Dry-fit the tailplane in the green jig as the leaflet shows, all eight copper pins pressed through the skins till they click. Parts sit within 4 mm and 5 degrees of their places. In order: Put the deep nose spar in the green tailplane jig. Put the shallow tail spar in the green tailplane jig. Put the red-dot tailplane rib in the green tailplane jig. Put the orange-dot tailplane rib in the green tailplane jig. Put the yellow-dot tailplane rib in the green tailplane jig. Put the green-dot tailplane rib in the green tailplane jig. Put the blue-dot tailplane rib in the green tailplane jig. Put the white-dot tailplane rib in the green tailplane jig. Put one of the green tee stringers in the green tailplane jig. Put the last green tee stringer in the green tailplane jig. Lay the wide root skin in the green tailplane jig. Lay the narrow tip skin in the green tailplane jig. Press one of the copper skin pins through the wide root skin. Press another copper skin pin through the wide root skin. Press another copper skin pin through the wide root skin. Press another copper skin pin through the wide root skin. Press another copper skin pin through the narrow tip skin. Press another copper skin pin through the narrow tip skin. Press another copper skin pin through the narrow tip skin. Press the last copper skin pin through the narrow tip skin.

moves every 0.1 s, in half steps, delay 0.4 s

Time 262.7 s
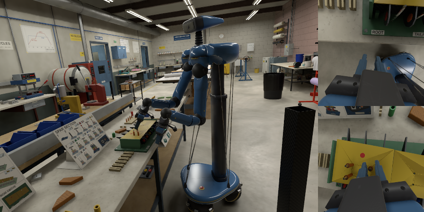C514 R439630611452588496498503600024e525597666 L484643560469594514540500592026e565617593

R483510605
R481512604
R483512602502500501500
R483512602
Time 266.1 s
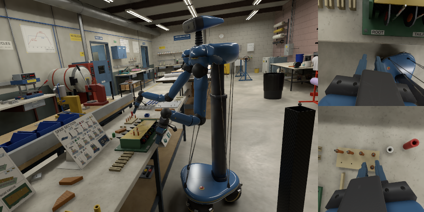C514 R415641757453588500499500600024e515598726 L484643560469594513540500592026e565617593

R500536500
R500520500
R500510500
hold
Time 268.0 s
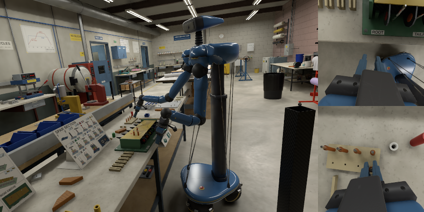C514 R415652757453588500499500600012e516598726 L484643560469594513540500592026e565617593

R509442459
R515460431
R521476410
R522484399
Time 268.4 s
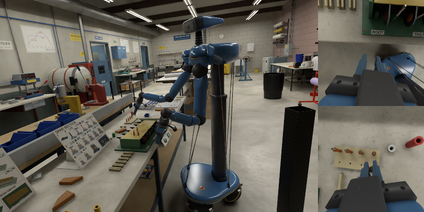C514 R415643756453588500499500600012e516599725 L484643560469594513540500592026e565617593

R523490394
R523492394
R524492395
R524492395
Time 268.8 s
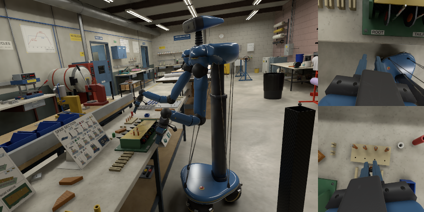C514 R419634740453588500499500600012e520603719 L484643560469594513540500592026e565617593

R524490395
R523490394
R524490395
R523490397
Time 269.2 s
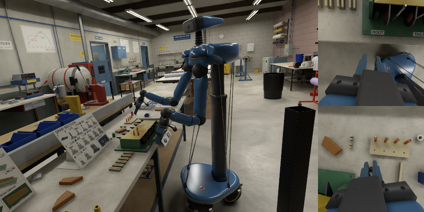C514 R424633716453588500500500600012e526607709 L484643560469594513540500592026e565617593

R524492395
R523490394
R524490395
R524490395
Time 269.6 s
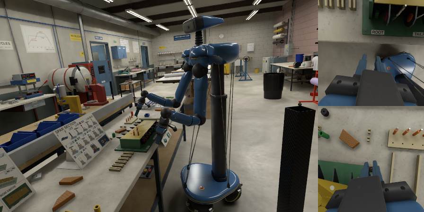C514 R429630693453588500500500600012e530609701 L484643560469594513540500592026e565617593

R523490394
R523490394
R524490395
R524490395
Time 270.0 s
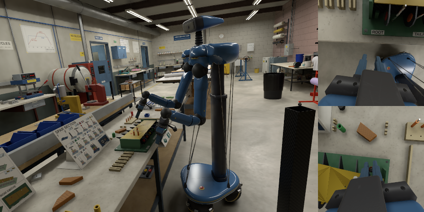C514 R435628670453588500500500600012e532609693 L484643560469594513540500592026e565617593

R523490394
R524490395
R524490395
R524490395
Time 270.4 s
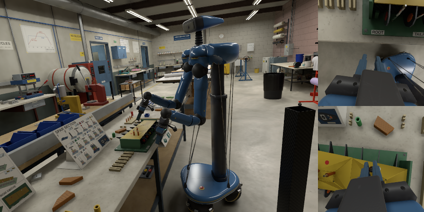C514 R440626647453588500500500600012e531607684 L484643560469594513540500592026e565617593

R523494404
R518504421
R512518444
R507530470
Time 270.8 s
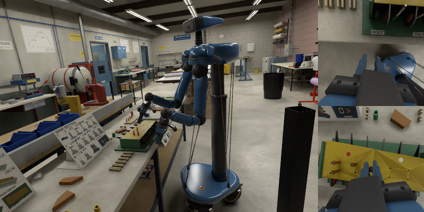C514 R445624624453588500500500600012e529603673 L484643560469594513540500592026e565617593

R503530490499498502500
R501522498
R502512501
hold
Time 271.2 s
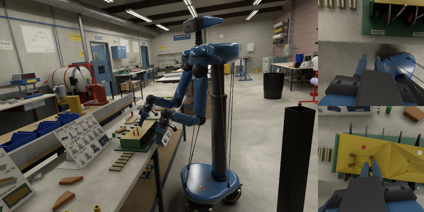C514 R448627608453588500500499600012e529598664 L484643560469594514540500592026e565617593

hold
hold
hold
hold
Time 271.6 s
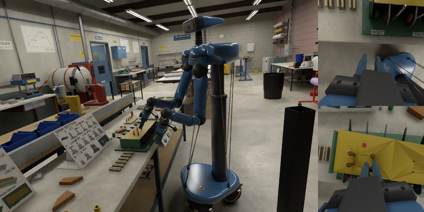C514 R449631608453588499499500600012e530599664 L484643560469594513540500592026e565617593

R500500500
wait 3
R500502500
R497508500506500499500
R499518502
R500526500
R500534500
R502542501
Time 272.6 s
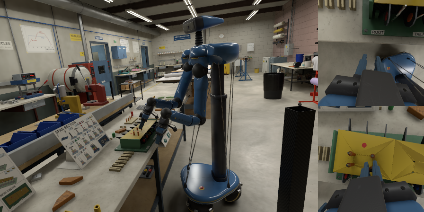C514 R449631608453588499499500600012e530599664 L484643560469594513540500592026e565617593

R502546501
hold
hold
hold
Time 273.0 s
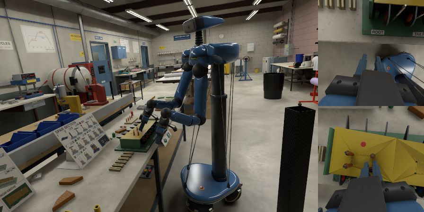C514 R448635608452588502499498600012e530599664 L484643560469594513540500592026e565617593

R502538504
hold
R503538502
hold
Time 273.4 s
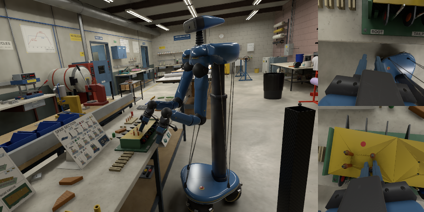C514 R448636608451587501499498600013e530599664 L485643561468594513540501592026e565617593

hold
R497506500504500495512
R500506503
hold
hold
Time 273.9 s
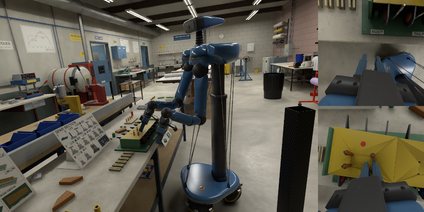C514 R448637607451587501499499600012e530599664 L485643560468594513540501592026e565617593

R500498503
R499482502
R496462505
R495448514
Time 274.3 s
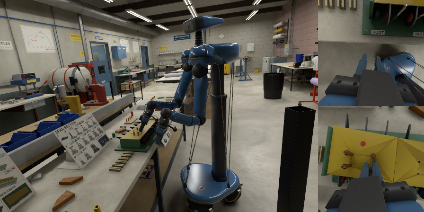C514 R448637607452588502499497600018e530599664 L484643560469594514540500592026e565617593

R486446535
R475454559
R463468582
R457482596498500499500
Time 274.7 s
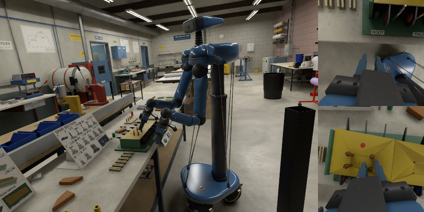C514 R448632609453588502499497600024e529599664 L484643560469594513540500592026e565617593

R455492602
R455496602
R458506599
R456512597
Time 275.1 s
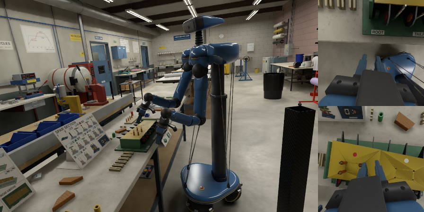C514 R442623623453588502499497600024e527600668 L484643560469594514540500592026e565617593

R455516599
R457520600
R457522600
R457522600497500500500
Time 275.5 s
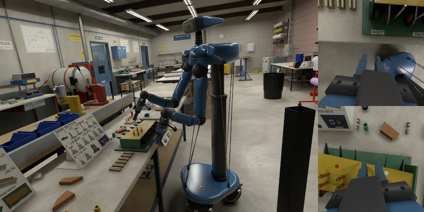C514 R432623645453588501499498600024e524602679 L484643560469594514540500592026e565617593

R458520599
R458520599
R456520597
R456520597
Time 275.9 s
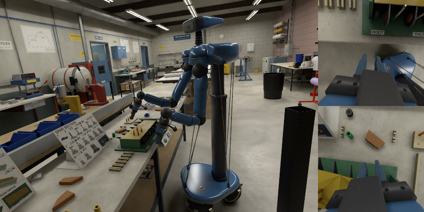C514 R422628667453588501499498600024e522603688 L484643560469594514540500592026e565617593

R457520600
R457520600
R458520599
R459520597
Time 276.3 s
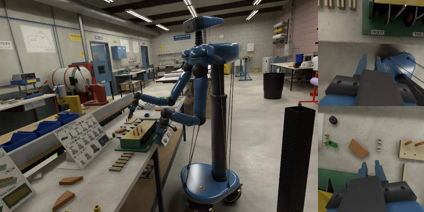C514 R413632689453588500499499600024e517602697 L484643560469594514540500592026e565617593

R461518591500502500500
R465516582
R474512561500500500500
R485506536
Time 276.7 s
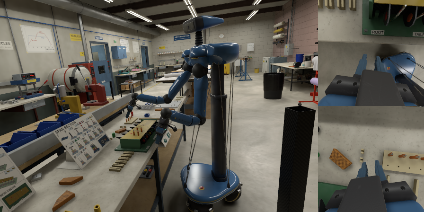C514 R403637711453588500499499600024e510597705 L484643560469594513540500592026e565617593

R492502517
hold
hold
R501498498
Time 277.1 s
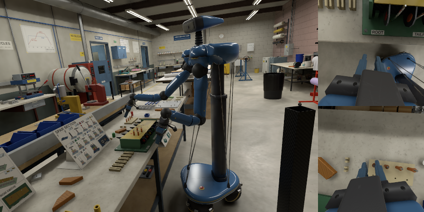C514 R396641726453588500499500600024e503590713 L484643560469594513540500592026e565617593

hold
hold
R501514498
R500530497
R498544499
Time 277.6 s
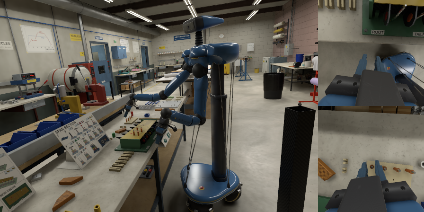C514 R395641727453588500499500600024e502589714 L484643560469594513540500592026e565617593

R500548500
R502540501
R500524500
R500508500
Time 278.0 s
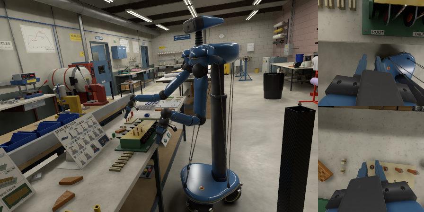C514 R395645727453588500499500600024e502589714 L484643560469594513540500592026e565617593

hold
hold
hold
R500500500
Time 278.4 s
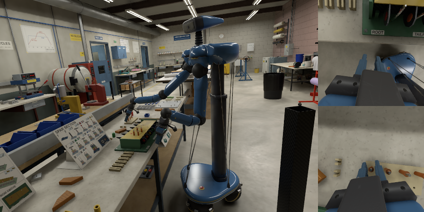C514 R395653727453588500499500600024e501587715 L484643560469594513540500592026e565617593

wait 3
R500498500499500502475
hold
R500500500500500500500
hold
hold
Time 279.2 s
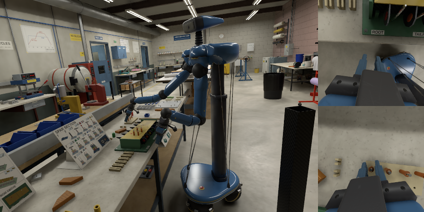C514 R395653727453588500499500600024e501587714 L484643560469594513540500592026e565617593

hold
R501498498
R501492498
R500480500
R502464501
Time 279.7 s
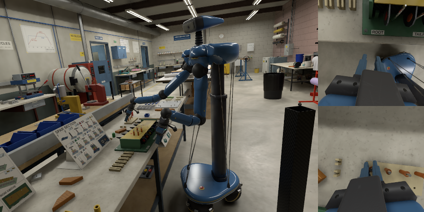C514 R395652727453588500499500600012e501588715 L484643560469594513540500592026e565617593

R504446495
R510436487
R520440470
R534456448
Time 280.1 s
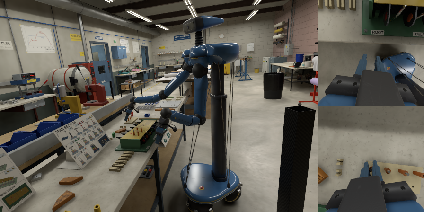C514 R395650727453588500499500600012e501588714 L484643560469594513540500592026e565617593

R544470428
R553480417
R555484414
R557488412
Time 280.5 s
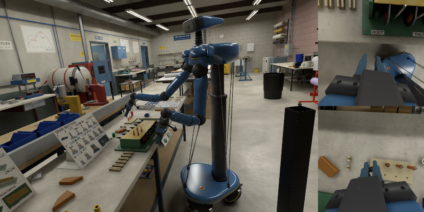C514 R399637722453588500499500600012e504592713 L484643560469594513540500592026e565617593

R557488412
R557488412
R555488414
R557488412
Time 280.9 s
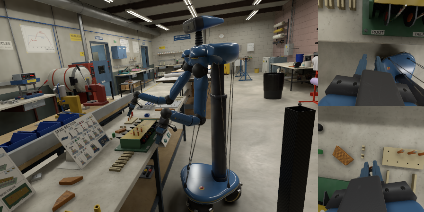C514 R410632704453588500499500600012e514600705 L484643560469594513540500592026e565617593

R555486411
R555486414
R555486414
R555486414
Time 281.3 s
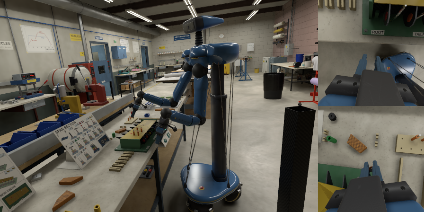C514 R423630685453588500499500600012e523606698 L484643560469594513540500592026e565617593

R555486414
R555486414
R551494420
R541504436
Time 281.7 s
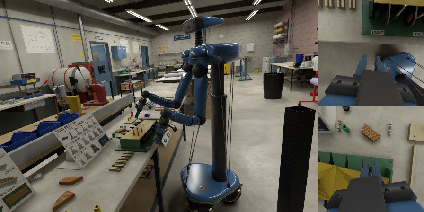C514 R435626666453588500499500600012e530608691 L484643560469594513540500592026e565617593

R527516458
R514530478
R506532492
R501522498
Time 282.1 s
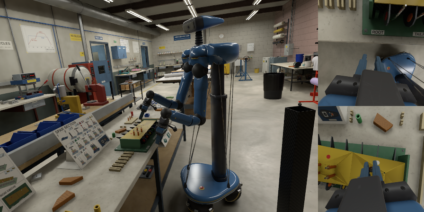C514 R446625648453588500499500600012e535609685 L484643560469594513540500592026e565617593

R500512500
hold
hold
hold
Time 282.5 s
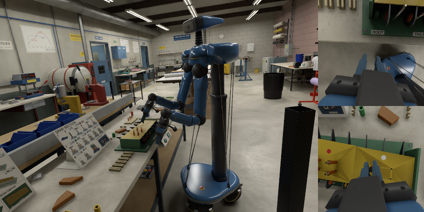C514 R449630644453588500499500600012e538610684 L484643560469594513540500592026e565617593

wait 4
R500502500
R500508500
R500516500
R500526500
R500534500
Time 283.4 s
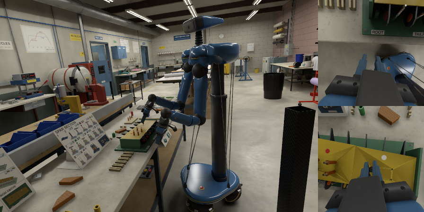C514 R449631644453588500499500600012e538610685 L484643560469594513540500592026e565617593

R500544500
R502546501
R502536501
R502534501
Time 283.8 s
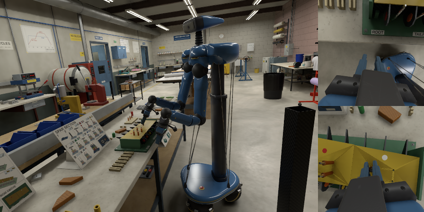C514 R449635644453588500499500600012e539611685 L484643560469594513540500592026e565617593

hold
R502534501
R502536501
hold
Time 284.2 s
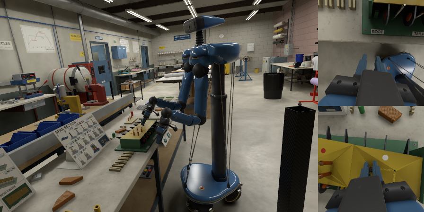C514 R449637644451587499499501600013e540611686 L485643560468594513540500592026e565617593

hold
R502522501500500493512
R499510502
R499506502
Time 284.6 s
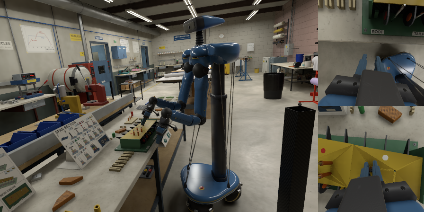C514 R449637643451587499499501600012e540611686 L485643560468594513540500592026e565617593

hold
R503490500
R502478501
R496460505
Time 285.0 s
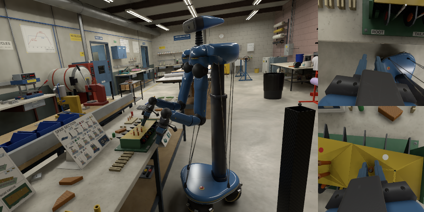C514 R449638644453588499499501600024e540611686 L484643560469594513540500592026e565617593

R490446513
R482446534
R469454557
R458468579
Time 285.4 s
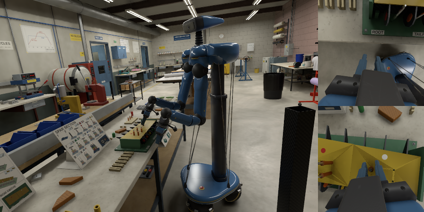C514 R449635644453588499499501600024e539611685 L484643560469594513540500592026e565617593

R451484594
R448496598
R448504598502500501500
R450514595
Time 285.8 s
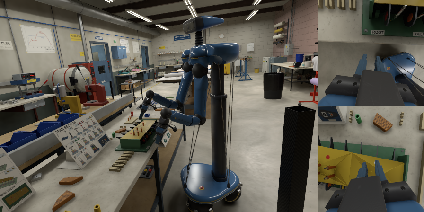C514 R444624653453588499499501600024e535609686 L484643560469594514540500592026e565617593

R449522594
R450524595
R450524595
R450526595
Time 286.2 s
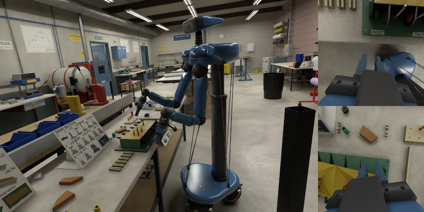C514 R432623674453588499499500600024e529608692 L484643560469594514540500592026e565617593

R449526597
R450526595
R449524594
R449524594
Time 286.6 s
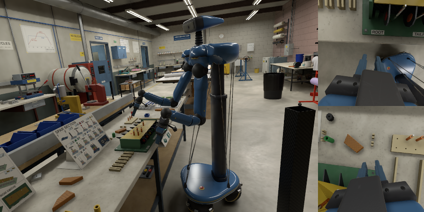C514 R421629695453588499499500600024e524606700 L484643560469594514540500592026e565617593

R450524592
R453522588
R458520579
R469514557
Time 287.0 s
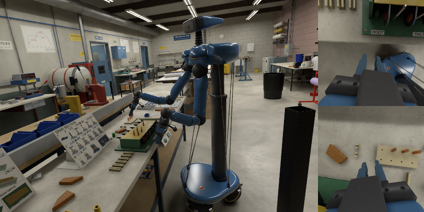C514 R410635717453588499499500600024e516601708 L484643560469594514540500592026e565617593

R482508534
R492502514
hold
hold
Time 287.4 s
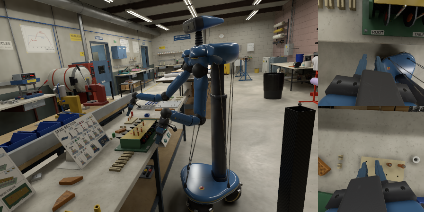C514 R400640735453588499499500600024e506593717 L484643560469594513540500592026e565617593

hold
R500500500
hold
hold
R500514500
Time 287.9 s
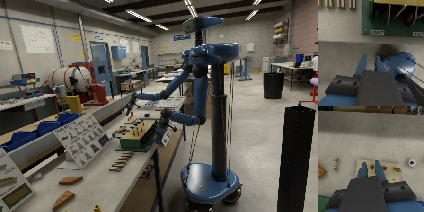C514 R398640738453588499499500600024e504590719 L484643560469594514540500592026e565617593

R500530500
R500544500
R500548500
R500538500
R500522500
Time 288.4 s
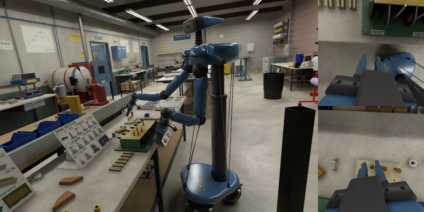C514 R398643738453588499499500600024e504590719 L484643560469594513540500592026e565617593

hold
R502502501
hold
hold
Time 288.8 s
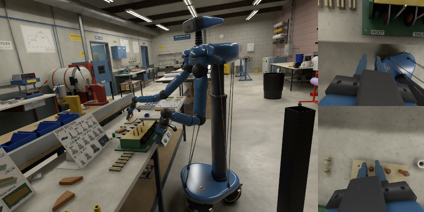C514 R398652738453588499499500600024e503589719 L484643560469594513540500592026e565617593

hold
R501500498500500500475
hold
hold
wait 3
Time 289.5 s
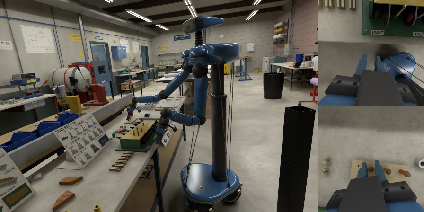C514 R398653738453588499499500600024e503589719 L484643560469594513540500592026e565617593

R500496500
R500490500
R500478500
R500462500
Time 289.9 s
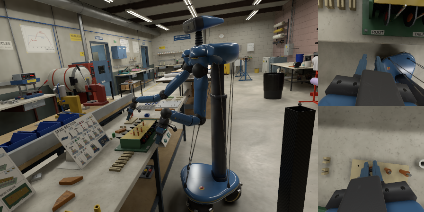C514 R398653738453588499499500600012e503589719 L484643560469594513540500592026e565617593

R504446495
R509436484
R522442464
R535458441
